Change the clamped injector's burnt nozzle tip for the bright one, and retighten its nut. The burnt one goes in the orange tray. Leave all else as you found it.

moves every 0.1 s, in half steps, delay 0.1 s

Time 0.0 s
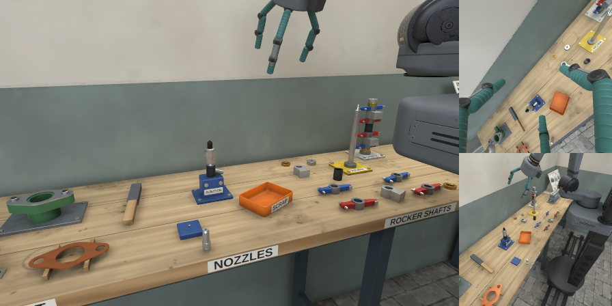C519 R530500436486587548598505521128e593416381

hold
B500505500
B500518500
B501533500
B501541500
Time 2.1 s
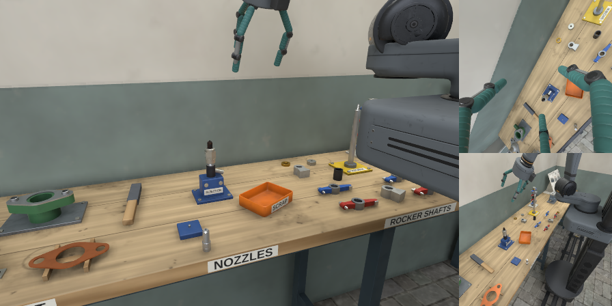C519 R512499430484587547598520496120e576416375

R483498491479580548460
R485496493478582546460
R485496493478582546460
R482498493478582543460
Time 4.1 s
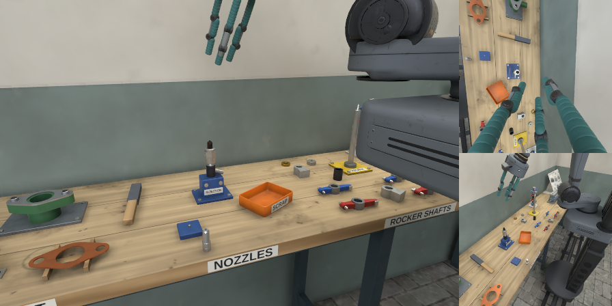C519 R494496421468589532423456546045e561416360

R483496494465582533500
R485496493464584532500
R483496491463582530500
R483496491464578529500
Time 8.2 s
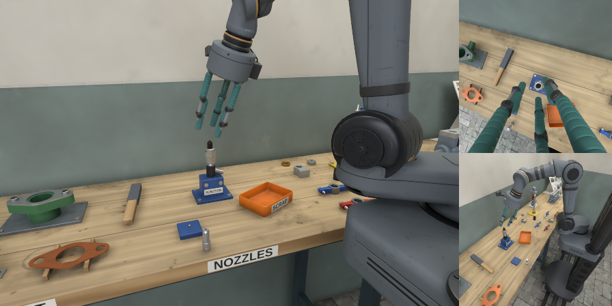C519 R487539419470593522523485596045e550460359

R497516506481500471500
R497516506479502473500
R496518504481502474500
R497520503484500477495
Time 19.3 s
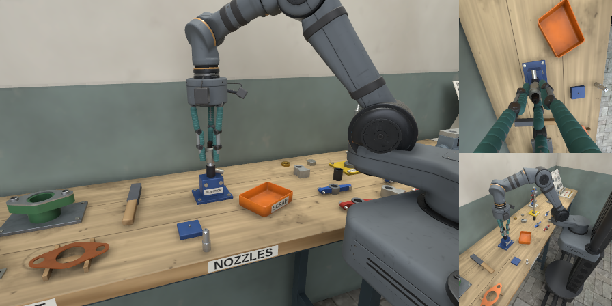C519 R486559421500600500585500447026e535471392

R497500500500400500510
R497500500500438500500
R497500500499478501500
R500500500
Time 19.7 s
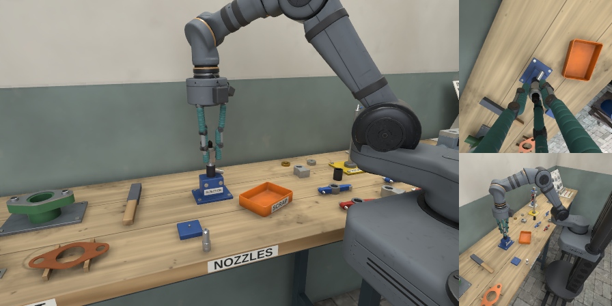C519 R486559421500600500599500510030e536472393

R503500500500500500500
hold
hold
hold
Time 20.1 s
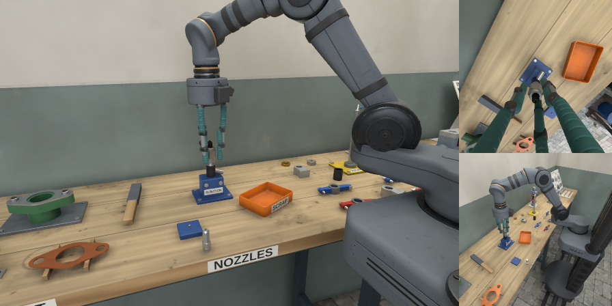C519 R486559421500600500599500512036e536472393

R500500500500546500500
R500500500500590500500
R499500499500604500500
R500500500500606500500
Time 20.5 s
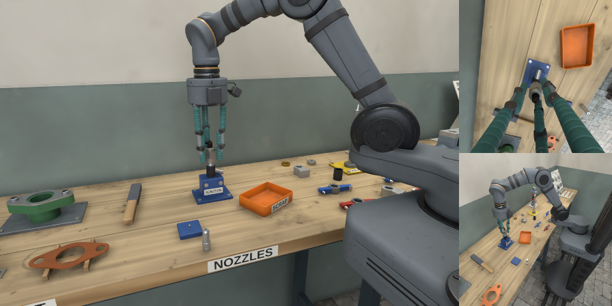C519 R486559421500600500595500470036e536471393

R499500501500606500500
R499500501500606500500
R500500500500606500500
R500500500501606499500
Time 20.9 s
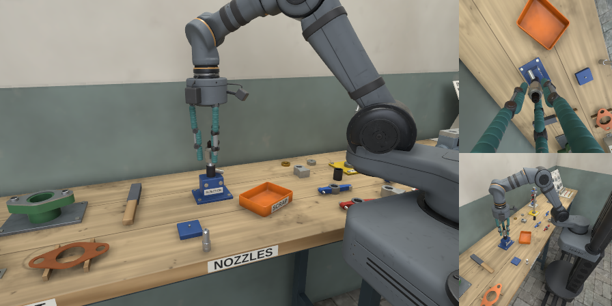C519 R486559421500600500544500410036e535471391

R500500500499606499500e488496487
R500500500500606500500
R500500500501606499500
R500500500501606499500
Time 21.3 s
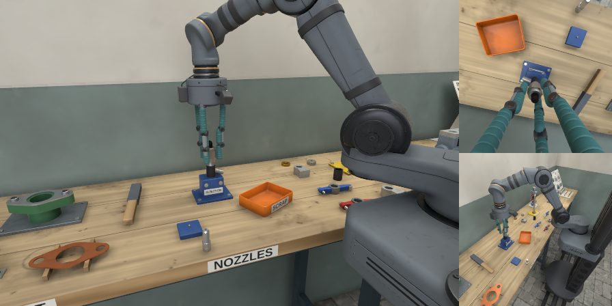C519 R486559421500600500466500406036e533470389

R500500500500606500500
R500500500500606500500
R500500500500606500500
R500500500501606499500
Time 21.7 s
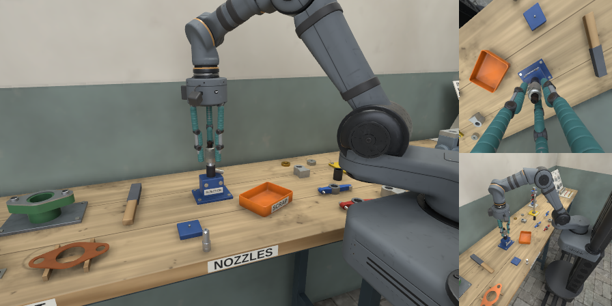C519 R486559421500600500408500460036e532470387

R500500500501604499500
R500500500500606500500
R500500500500606500500
R500500500501606499500
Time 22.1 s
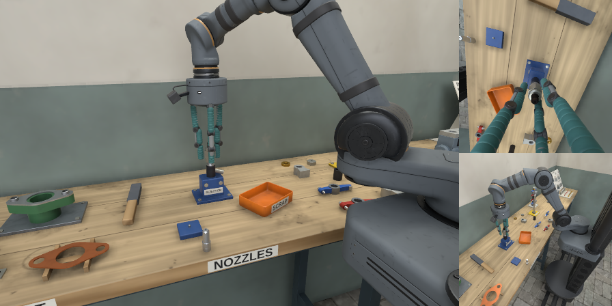C519 R486559421500600499407500538036e530470386

R500500500501606499500
R499500501501606499500
R499500501501606499500
R499500499501606499500
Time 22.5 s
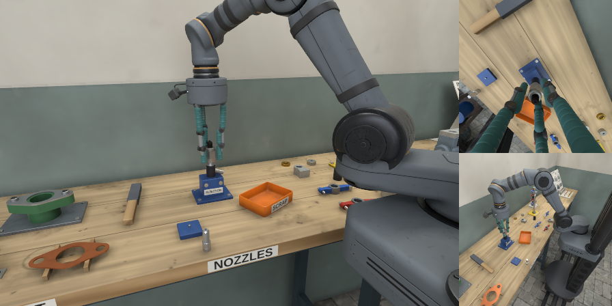C519 R486559421500600500463500593036e529471384

R499500499500606500500
R500500500501600501483
R501500501501558499500
R501500499501508499500
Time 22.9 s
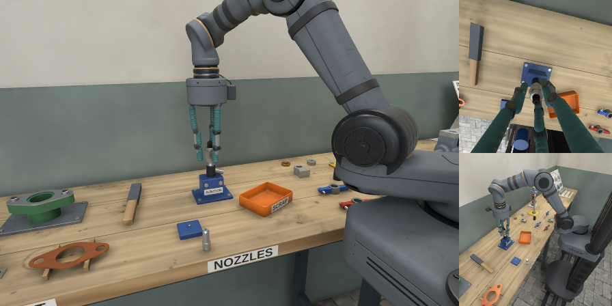C519 R486559421500600500535500594032e528471382

R499500501500454500500
R497500500499412501500
R497498500499394501500
R497498500499392501500
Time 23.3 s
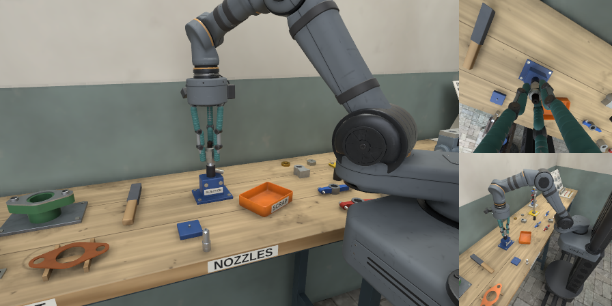C519 R486559421501600500495500600026e528471382

R497498500500392503490
R497498500499394501500
R497498500499392501500
R497498500499392501500
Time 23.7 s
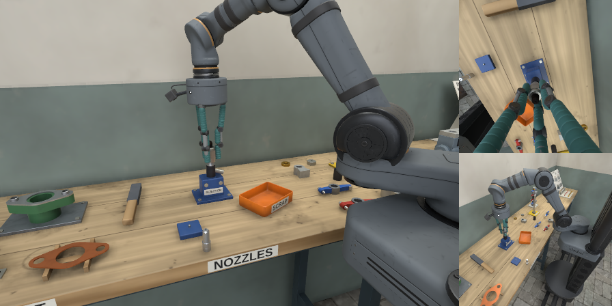C519 R486559421501600500425500566026e529470384

R497498500499394501500
R497498500499394501500
R499498501499394501500
R499498501499394501500
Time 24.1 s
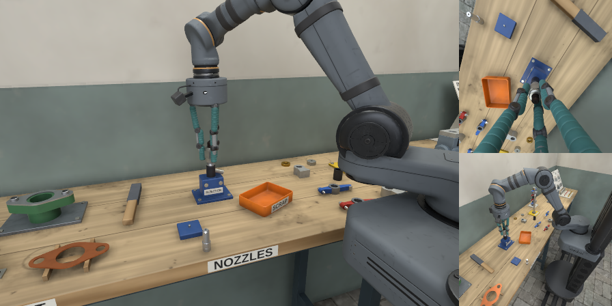C519 R486559421501600501400501492026e531470386

R499498501499392501500
R497498500497394500500
R497498500497394500500
R499498501499394501500
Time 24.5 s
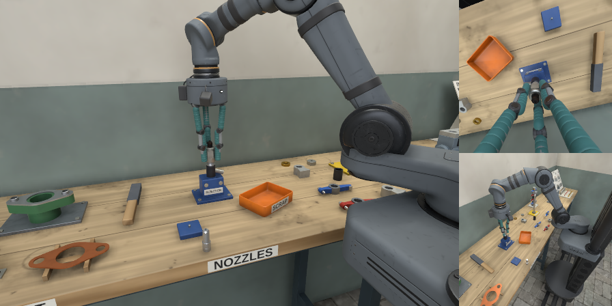C519 R486559421500600500436500423026e533470388

R499498501499394501500
R499498501500392500500
R497498500500394500500
R497498500499394501500
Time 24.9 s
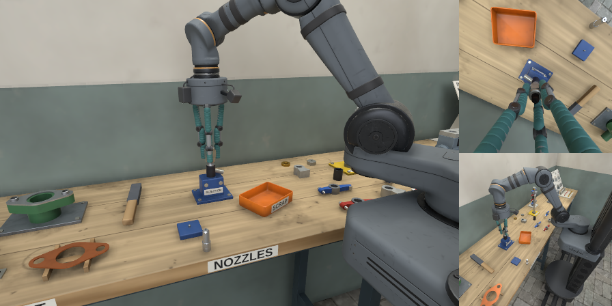C519 R486559421500600500512500401026e534470390

R499498501499394501500
R499498501500394500500
R499498501500392500500
R497498500499394501500
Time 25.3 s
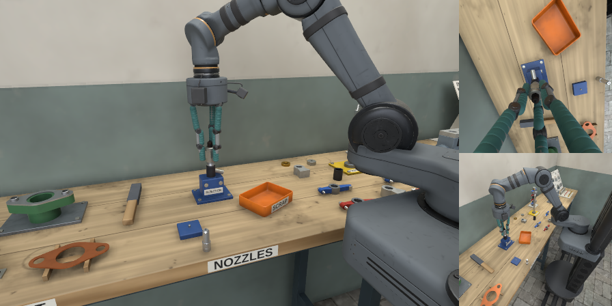C519 R486559421500600500579500439026e535471392

R497500500499394501500
R497500500499402501510
R497500500500438500500
R497500500500478500500
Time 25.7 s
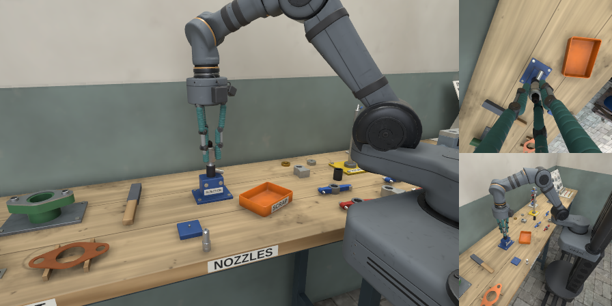C519 R486558421500600500600500508027e536472393

R500500500
hold
hold
hold
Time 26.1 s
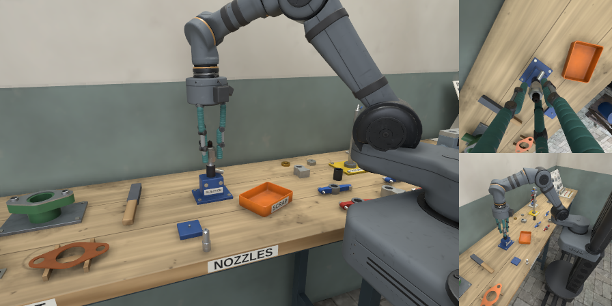C519 R486558421500600500599500512036e536472393

hold
R500500500500544500500
R500500500500590500500
R500500500500606500500
R500500500500606500500
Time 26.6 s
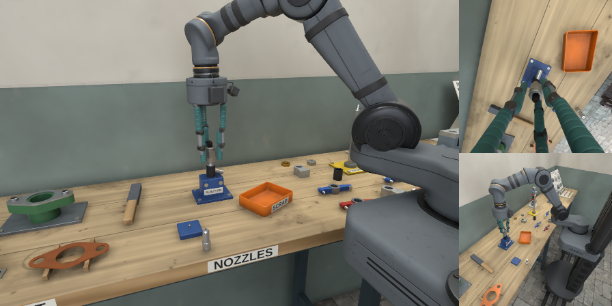C519 R486558421500600500598500479036e536471393

R500500500500606500500e492496489
R500500500500606500500
R499500499500606500500
R500500500501606499500
